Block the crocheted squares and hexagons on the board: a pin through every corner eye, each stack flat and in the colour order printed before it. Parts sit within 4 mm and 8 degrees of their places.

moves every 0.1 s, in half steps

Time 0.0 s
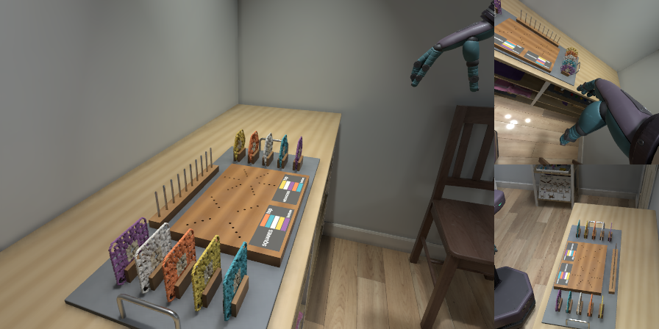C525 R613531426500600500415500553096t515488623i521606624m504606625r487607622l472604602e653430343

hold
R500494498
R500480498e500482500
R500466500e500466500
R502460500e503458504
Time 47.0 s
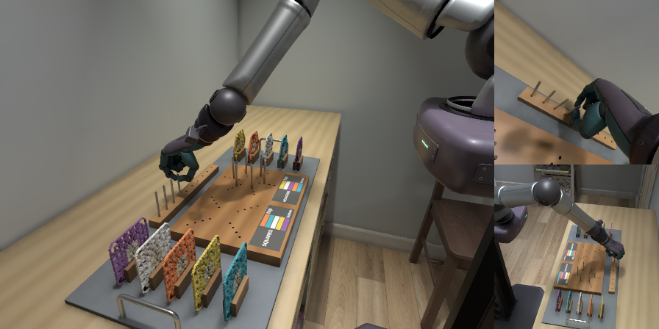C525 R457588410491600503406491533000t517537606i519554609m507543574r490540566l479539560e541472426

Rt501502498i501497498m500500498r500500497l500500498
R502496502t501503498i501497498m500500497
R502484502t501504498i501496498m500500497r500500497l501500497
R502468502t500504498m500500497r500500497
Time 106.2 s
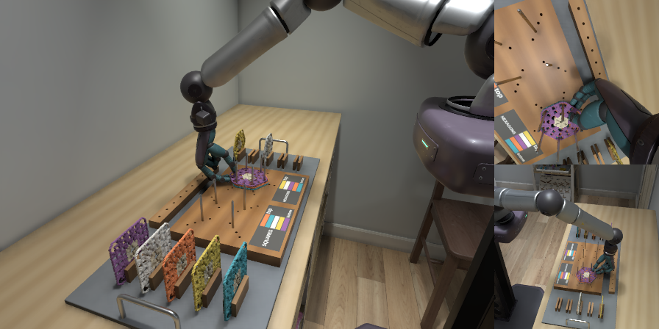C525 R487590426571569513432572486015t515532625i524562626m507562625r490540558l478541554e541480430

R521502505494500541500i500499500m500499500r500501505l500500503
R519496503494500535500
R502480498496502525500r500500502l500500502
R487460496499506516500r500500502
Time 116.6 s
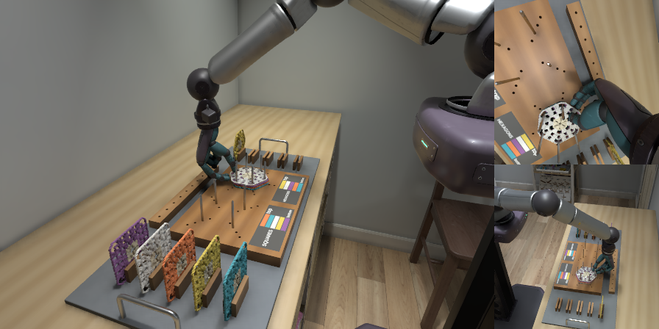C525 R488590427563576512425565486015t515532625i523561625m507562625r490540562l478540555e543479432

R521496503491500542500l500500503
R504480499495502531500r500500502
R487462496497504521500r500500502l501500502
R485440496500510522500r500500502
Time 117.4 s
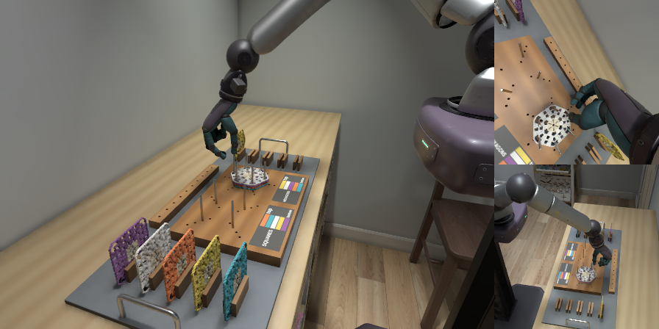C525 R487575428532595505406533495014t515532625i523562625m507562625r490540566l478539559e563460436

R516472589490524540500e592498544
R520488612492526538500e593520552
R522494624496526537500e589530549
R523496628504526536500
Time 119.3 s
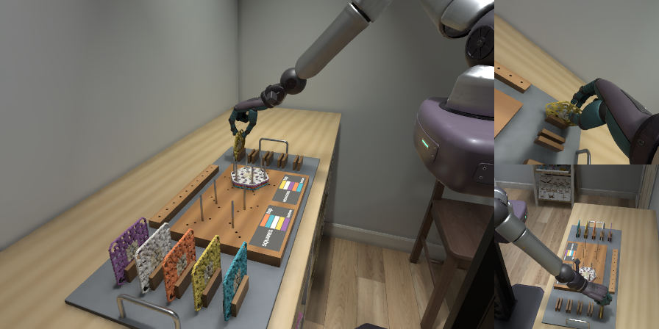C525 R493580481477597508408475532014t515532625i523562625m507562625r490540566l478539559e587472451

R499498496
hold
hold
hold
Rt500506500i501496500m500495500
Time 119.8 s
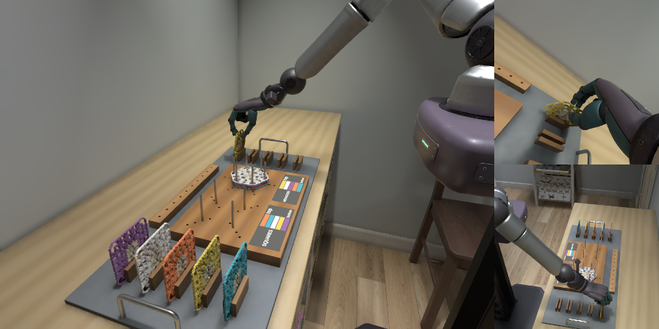C525 R493580480477597508408475532014t515532625i523562625m507562625r490540566l478539559e587472451

hold
Rt500506500i500496500m500494500
Rt500505500i500495500m500494500
Rt500502500i500495500m500497500
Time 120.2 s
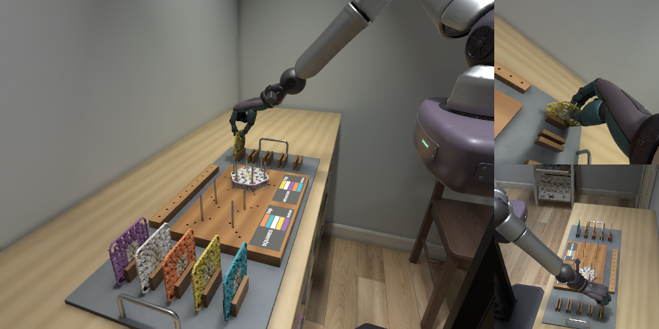C525 R493580480477597508408475532003t515538625i524557625m507556626r490540566l478539559e587472451

R502498498t500500499m500500499
Rt501510497i499498499m499496498r500500499
Rt502517495i498496498m499493497r500500497l501500498
R502494498t502521493i498493497m499490496
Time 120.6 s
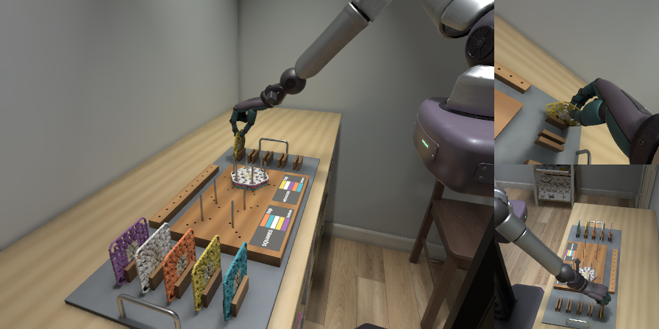C525 R493580480477597508408475532001t515539625i524556626m506555626r490540565l479539559e587471451

R502476498m499490495r500500497l501501497
R502454498500500500500t502518493r500500497
R502428498r500500497l501500498
R502410498r500500497l500500498
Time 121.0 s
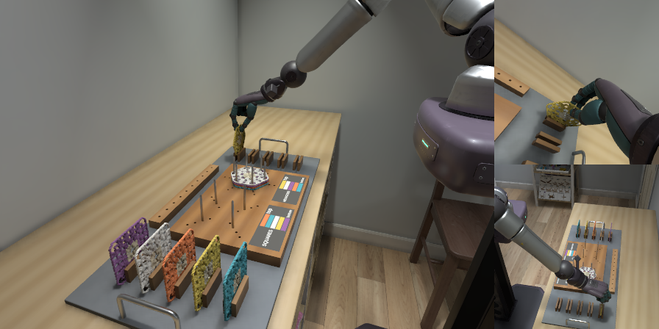C525 R493574480477597508408475532000t515540625i524556626m506555626r490540561l479540556e590468450

R502390498
R501382496500500498500i498491496r500501497l500500498
R499402482501496484500
R496438462503492469500l500501498
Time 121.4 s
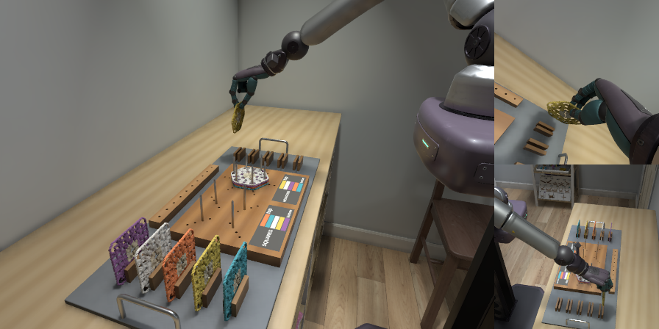C525 R493555480479597508408478531000t515540625i524555625m506555626r490541558l479540553e599460446

R492478449506490459500e453458469
R489502447507490456500i498492497r499501499e432462468
R492514449509492454500e422470466
R492516451511492456500r500501499l500501499e417474463
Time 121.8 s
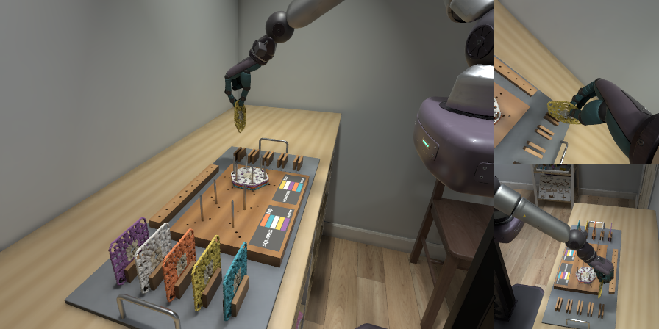C525 R492553471505599511403502525000t515540625i524555625m506555626r490541557l478541552e589453440

R494516448511494456500e417484465
R494518448511494454500e420494470
R494520448507494454500t501518493r500501499
R493522446503494453500
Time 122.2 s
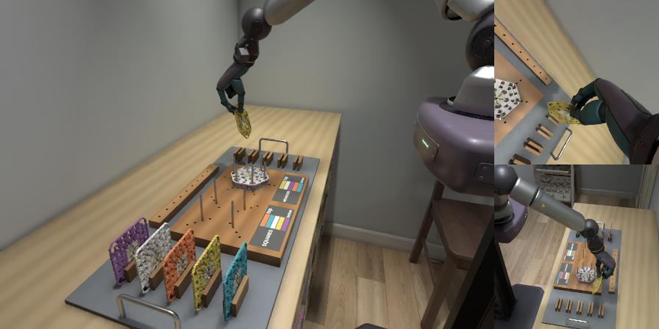C525 R492557462532593518406528522000t515540625i523555625m506555626r490542556l478542551e574452435

R493522446497494454500
R493522444493494455500
R495524444487494456500
R495524444483492456500
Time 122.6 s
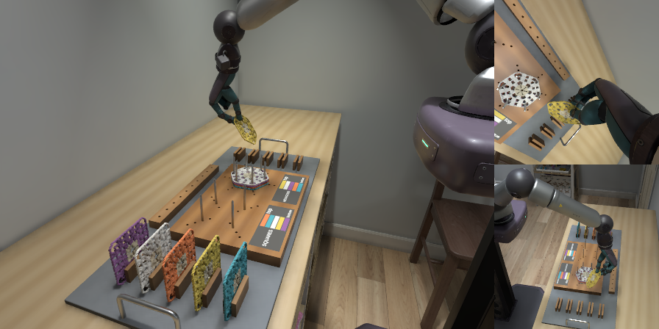C525 R491561453556581516417553517000t515540625i523555625m506555626r490543556l478542551e561458433

R495524444481492458500
R495524444481490458500
R495524444485490458500
R495526444487490456500e425574476
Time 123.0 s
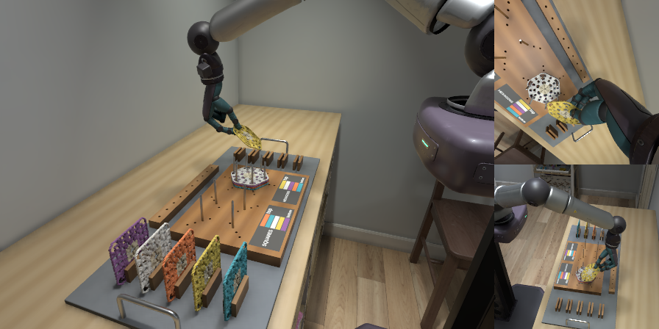C525 R491565443575566511433574505000t515540625i523555625m506555626r490543556l478542551e549468432

R495526444493488455500e424576466
R497528444495488454500
R497526444497488456500
R499528445497488456500
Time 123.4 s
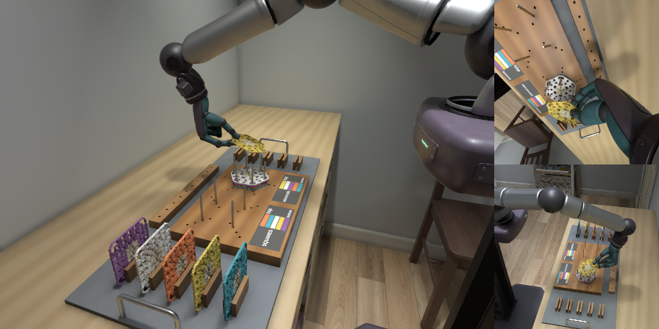C525 R490569433589543514457590498000t515540625i523555625m506555626r490543556l478542551e535482425

R499530454498490464500
R501534467500492474500
R501524482500496486500
R503512493
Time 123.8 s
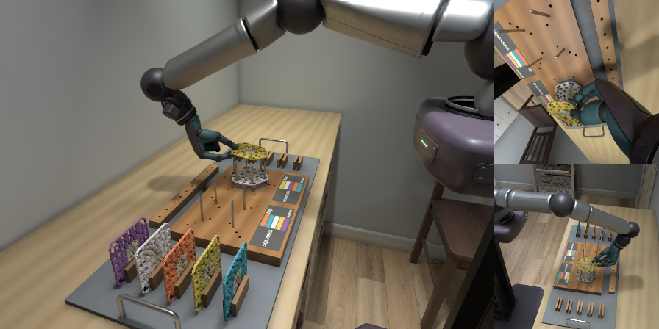C525 R490573427594527518473596495000t515540625i523555625m506555626r490543556l478542551e526493417

hold
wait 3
R502500502
hold
R505500503
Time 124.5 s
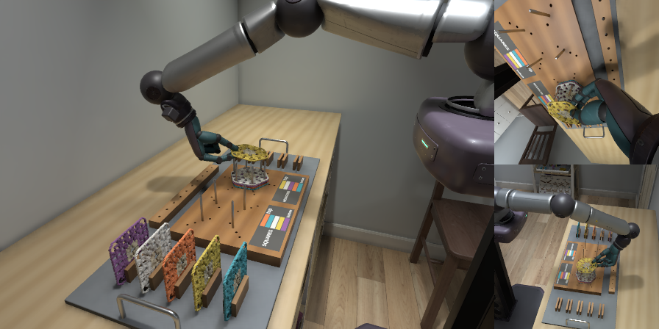C525 R490574427595526518474597495000t515540625i523555625m506555626r490543556l478542551e526494417

hold
hold
R502498500
hold
R500504498498500498500
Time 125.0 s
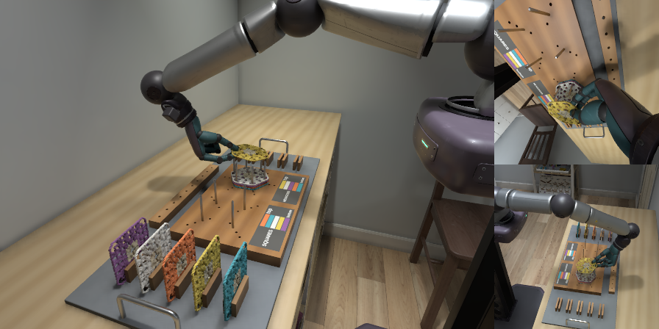C525 R490574427595526518474597495000t515540625i523555625m506555626r490543556l478542551e526494417

R500512498495498497500
R502522498493498497500
R502524498
R504526499
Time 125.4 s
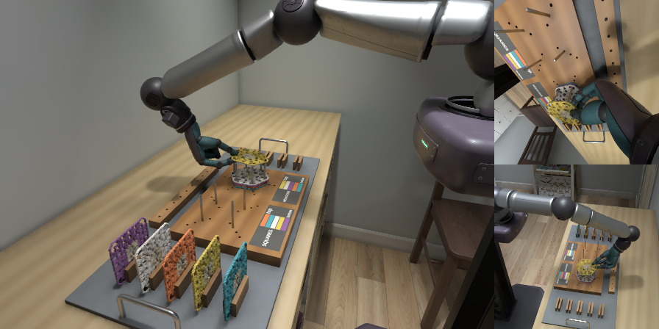C525 R490578427595525518476597492000t515540625i523555625m506555626r490543556l478542551e525497416

R502526500
R502532500499500504500t500518493m500491496
R504540499498498511500
R504536499496498515500
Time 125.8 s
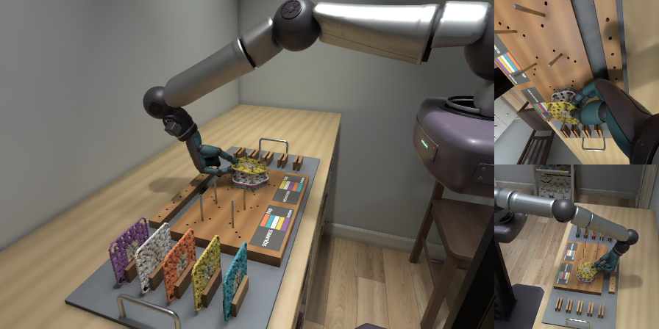C525 R490585426594528519473596491000t514540625i523555625m507555626r490543556l478542551e525500416

R504520499
hold
hold
R502500500
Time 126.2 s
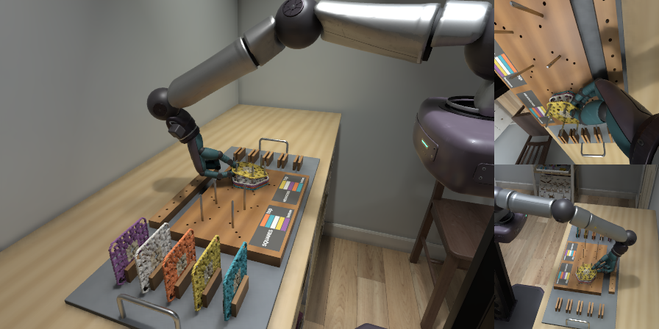C525 R490586426593532519470595490000t514540625i523555625m507555626r490543556l478542551e526499418

hold
R504498501499502508500t500509497i499496499m499495498
R507496505498502523500t500499500i500499500m500499500e531462540
R507492505494502537500t500498500i500502500m500502500
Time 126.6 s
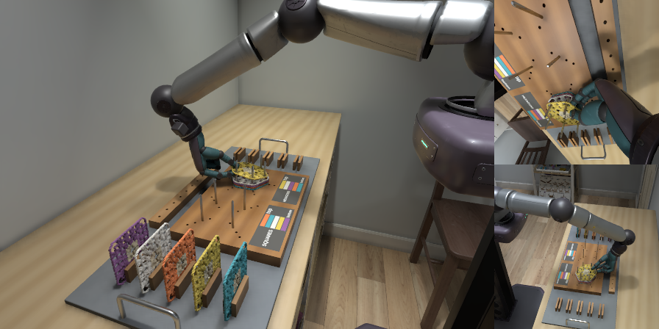C525 R490587426591536518465593490002t514539625i523556626m506555626r490543556l478542551e528497420

R507492505493502544500t500497500i500504500m500504500
R496496501491502546500t500493499i500508499m500507499r500499502l500499501
R481502495491502546500i500507500r500498506l500500503
R481504495493502546500t501496499i500504500m500502499r500499504l500499503
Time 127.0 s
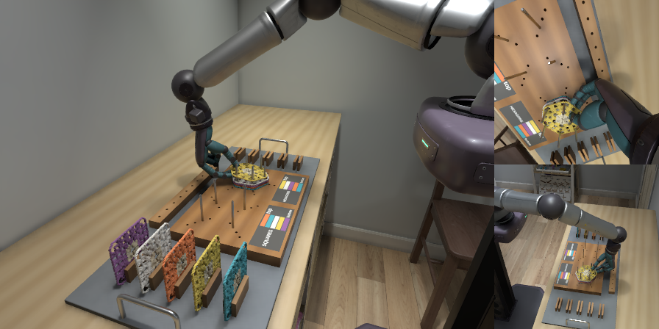C525 R488587427576563515438577486016t514532624i524564625m507562625r490541560l478541553e538485430

R498504498493502546500t501499500i500498500r500499503l501498506
R517502503493502546500m500499500r500499505
R525500506491502546500t500501500i500498500l500500503e581460550
R514490502494504537500t500501500r500501503l500500502e567468538
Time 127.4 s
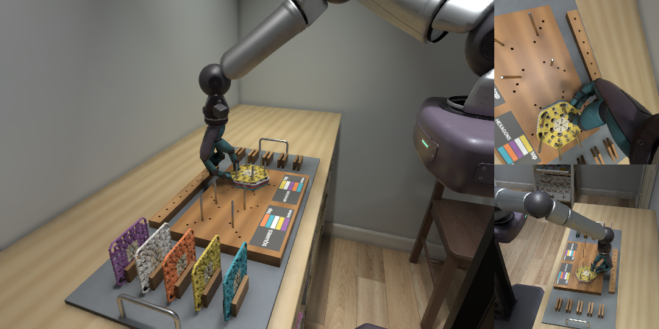C525 R489589427556582511419557484014t515532624i524561625m507561625r490540565l478540558e550477437

R495476497496504525500r500500502e539476518
R483456495499506518500
R487442496500512522500
R495432495501518530500
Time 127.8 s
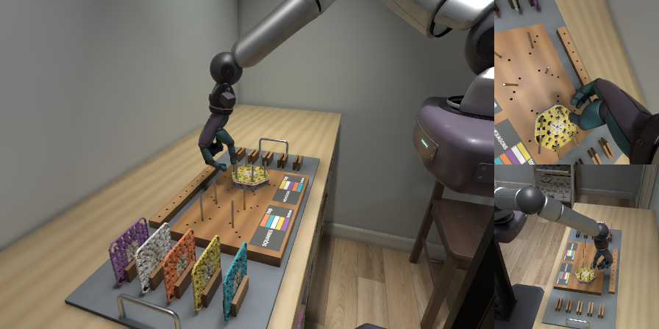C525 R486581426544590508411544488014t515532624i524561625m507561625r490540566l478539559e557471439

R500430490500522536500
R491442467496522537500
R473464435491522534500e504448465
R459484409487520530500e471458448
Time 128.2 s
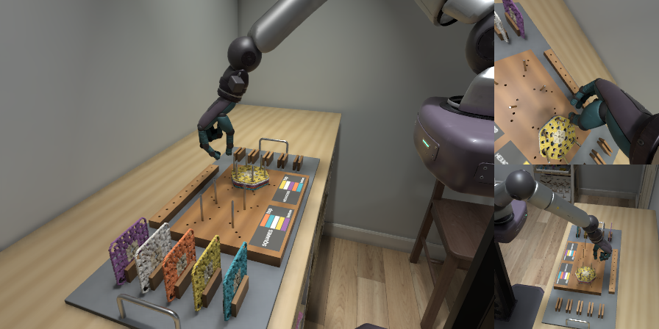C525 R484573421526597502403526499014t515532624i524561625m507561625r490540566l478539559e563458434

R453494396486518529500e443456420
R457498406488516526500e433452399
R467498422491512520500
R476500441494510513500
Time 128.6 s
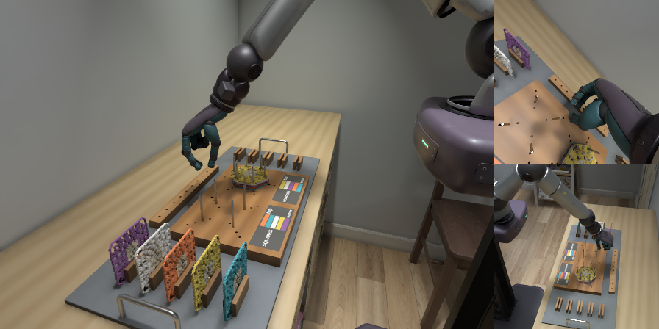C525 R474573403509599493401510508014t515532624i524561625m507561625r490540566l478539559e552450419

R482500450496508511500
R480498453498508511500
R475494443500508512500e447486334
R467494432502512514500e459500347
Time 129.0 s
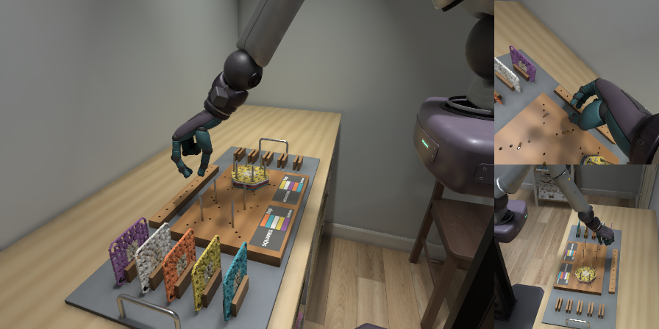C525 R470573393502600491401503513014t515532624i524561625m507561625r490540566l478539559e541445391

R463498421506514515500e467512343
R457498408511516517500e474522328
R453500398515516518500
R450498393517516518500
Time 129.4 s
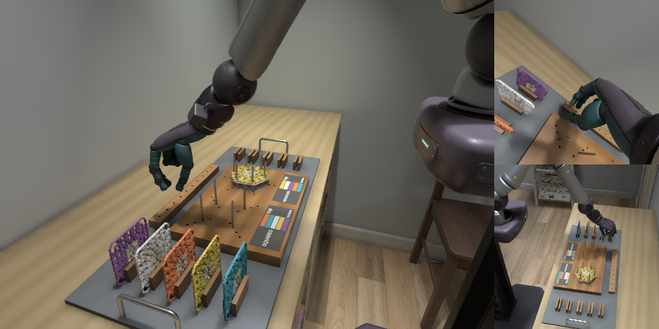C525 R462573379493600496402494521014t515532624i524561625m507561625r490540566l478539559e536448361

R452500388517516518500
R450500389513516520500
R455506394509514521500
R464520415507512517500
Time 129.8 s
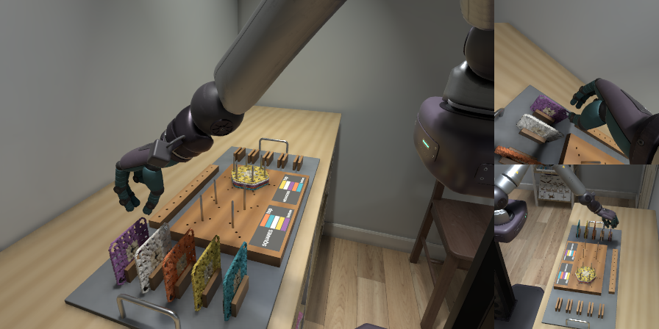C525 R452573360482598506406481529014t515532624i524561625m507561625r490540566l478539559e540461327

R476536441504508512500
R489546471501504508500
R496544490
R502528500
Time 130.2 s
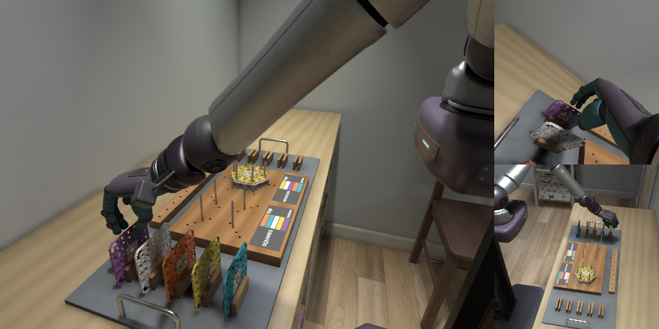C525 R448580353477597508408476532014t515532624i524561625m507561625r490540566l478539559e542475314

hold
hold
hold
hold
Rt500504500i500496500m500495500
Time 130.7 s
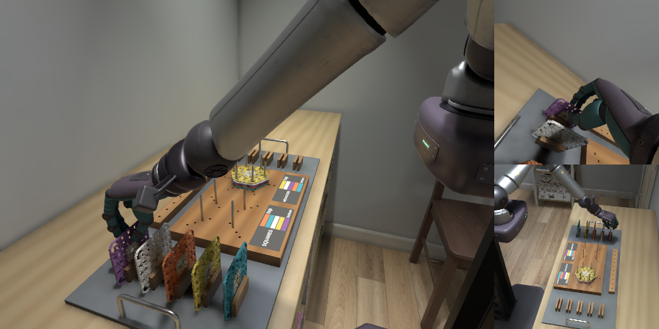C525 R448582353477597508408475532013t515533624i524561625m507561625r490540566l478539559e542476313

hold
Rt500504500i500496500m500495500
Rt500504500i500496500m500495500
Rt500504500i500496500m500495500
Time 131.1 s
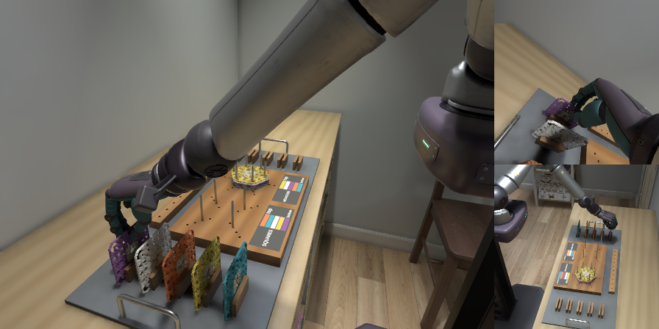C525 R448582353477597508408475532004t515537624i524556625m507555626r490540566l478539559e542476313

Rt500499500i500495500m500499500
Rt500502499i500499500m499498499
Rt501510497i499497499m499495498r500501499l501500499
Rt501517494i498495497m499493496r500500497l501500497
Rt502518493i498493496m499491495
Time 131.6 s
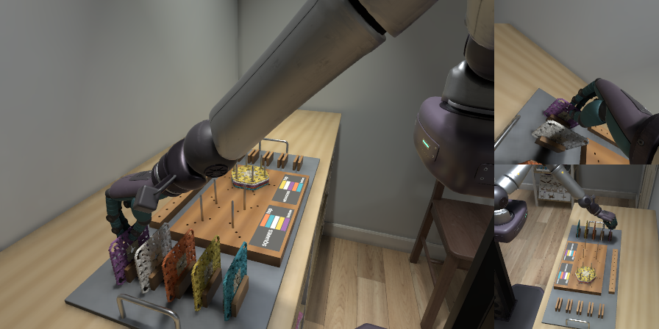C525 R448582353477597508408475532001t515538624i524554626m506554626r490540565l479539559e542476313

R502492502r500500497l500500497
R502474502t502516494i499492497r500500497
R502450500l500501498
R502428500r499500497l501501498
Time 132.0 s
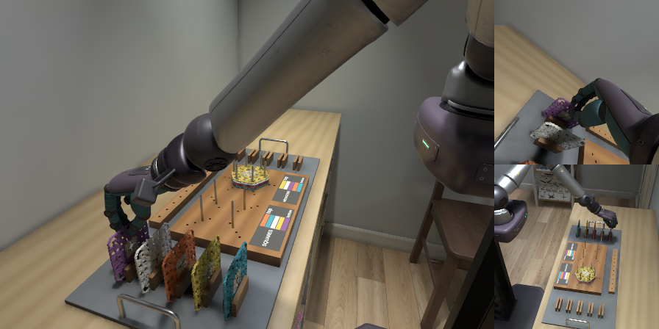C525 R448579353477597508408476531000t515539624i524554625m505554625r491540561l479539555e543473314

R502410500
R502392502t501516494r500501497l500501498
R505386507499500496500
R509406517496500486500
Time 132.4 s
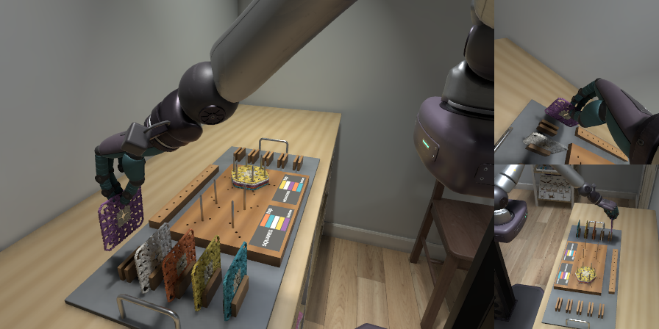C525 R449561353477597508408476531000t515539624i524554625m505553625r490541558l479541552e548459319

R515438528492502475500r500501498l500501498
R520476537488500465500
R523498541485500460500
R525512543485500458500r499502499
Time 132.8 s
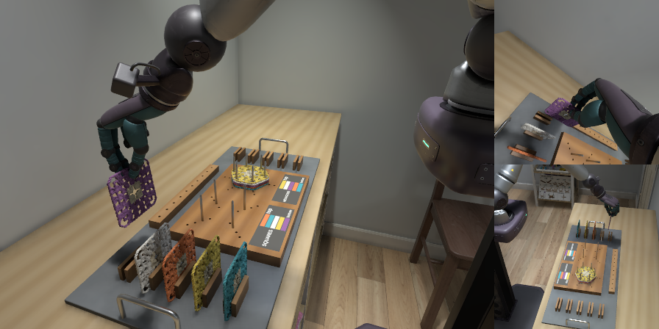C525 R452554357492600503406492533000t515539624i524554625m505553625r490541556l478542551e547445338

R523516543485500456500
R525518543485500456500
R525518543485498456500
R525520543485500458500
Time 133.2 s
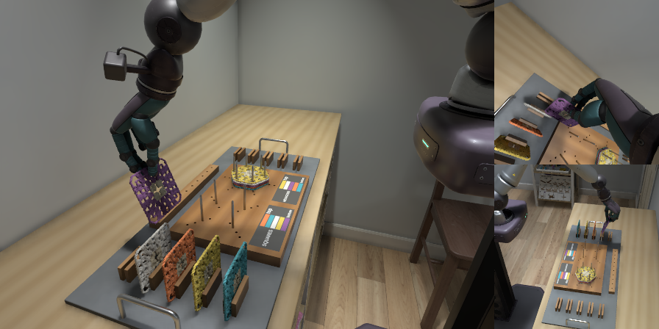C525 R457557364519598494408520533000t515539624i524554625m505553625r490543555l478542550e540444356

R525520543485500458500
R525522543485500458500
R527522542485500456500
R527522542485500456500
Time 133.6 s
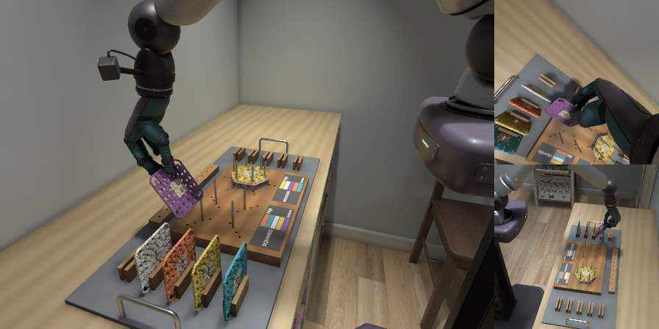C525 R462561372547587484418550529000t515539624i524554625m505553625r490543555l478542550e533450367

R527522542485500456500
R527524544485500458500
R527524544485500458500
R527524542485500458500
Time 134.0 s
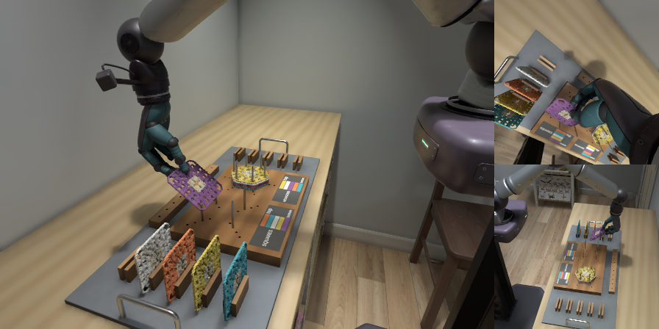C525 R468565379568570477434572523000t515539624i524554625m505553625r490543555l478542550e525460376

R527524542485500456500
R527526542485500456500
R529526542485500458500
R529526540485500458500
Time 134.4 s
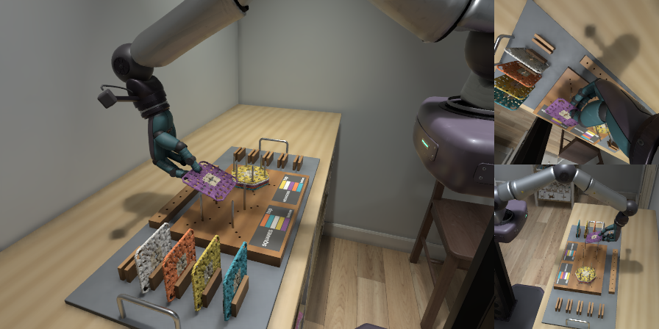C525 R472568386582550472453587516000t515539624i524554625m505553625r490543555l478542550e518476384

R526526538488500461500
R521530529491500471500
R515530518493500481500
R511520508
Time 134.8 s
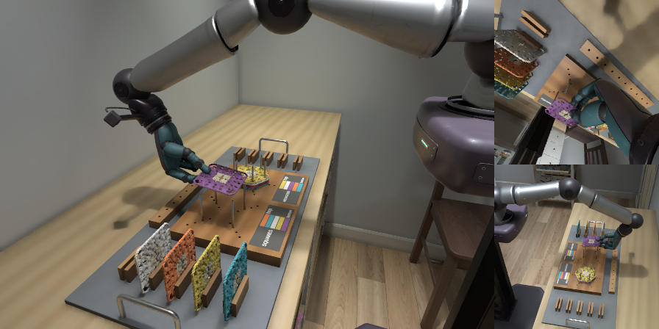C525 R476573392591528469474596509000t515539624i524554625m505553625r490543555l478542550e515493389

R507508503
hold
hold
R502508500499500504500
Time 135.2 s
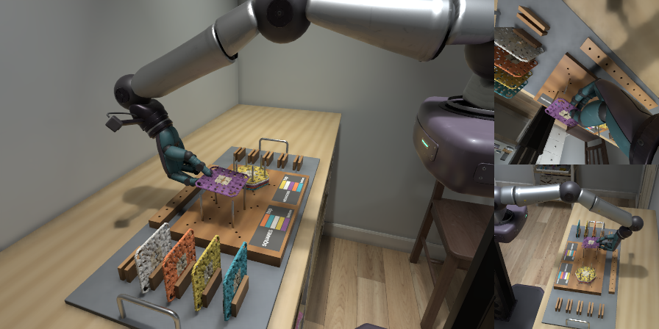C525 R477574392591526468475597508000t515539624i524554625m505553625r490543555l478542550e515495390

R500518502497500509500
R500524502
R502526502t500516494i498491496m500492496
R502528500
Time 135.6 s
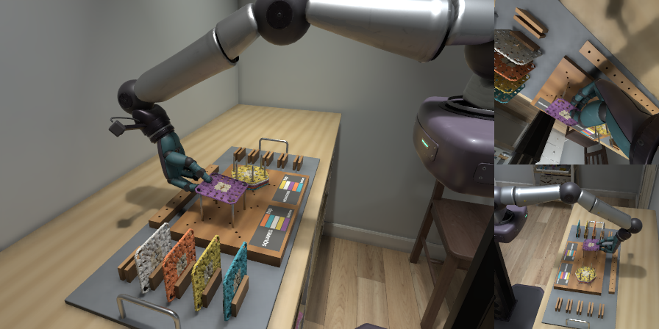C525 R477579392590529468472596507000t515539624i524553625m506553625r490543555l478542550e515496390

R504528499498500502500
R504530499502500510500
R506532501505500517500
R506530499508500523500
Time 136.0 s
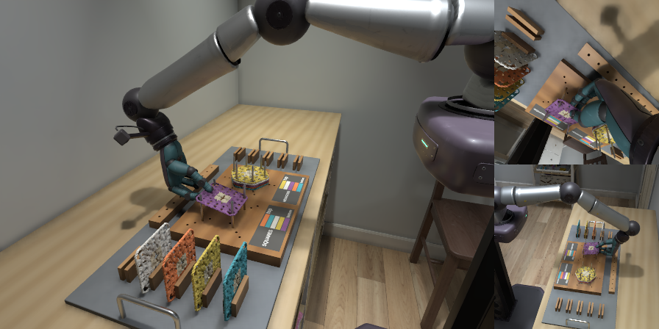C525 R477585392588535468466594508000t515538624i524553624m506553625r490543555l478542550e515496390

R506528499508500523500
R504516499
R504508501503500508500
hold
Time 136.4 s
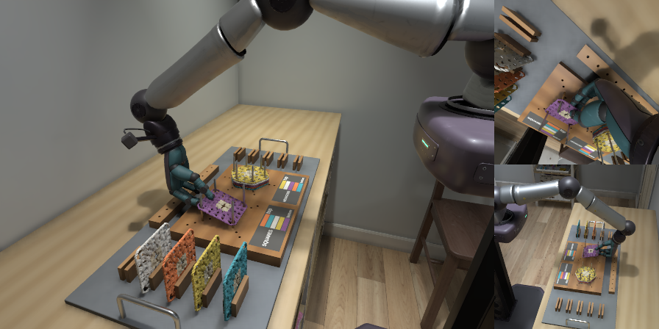C525 R477589392585543470458590511000t515538624i524553624m506553625r490543555l478542550e516490389

hold
hold
R504498501505500515500t501513496i498494498m500494498
R508498501511500531500t500504499i499498499m500498499
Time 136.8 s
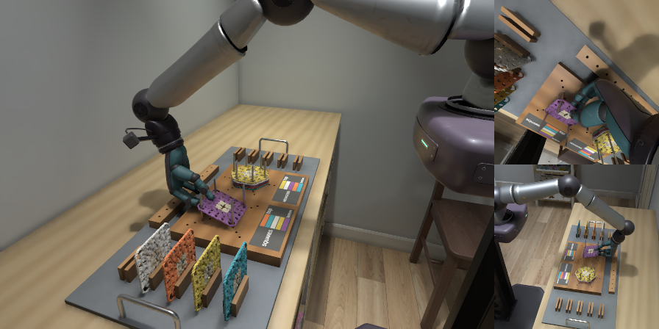C525 R477589392584545470456589512000t515538624i524553625m506553625r490543555l478542550e516488389

R510498500515502540500t500499500i500501500m500501500
R506502501517502544500t500497500i501503500m500503500
R491504506517502544500t500495500i501504500m500505500
R479504507517500544500
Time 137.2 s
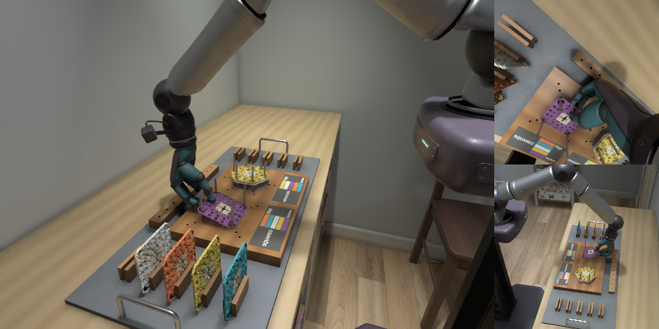C525 R476591392567570476433571522009t515534624i525558625m506558625r490543555l478542550e520472385

R489504506517500544500t500498500i500502500
R508504499517500542500m500503500r500499502l500499501
R519502495511502531500i499501500r500500503l500500502
R517498495507502517500i499502500r500499504l500499503
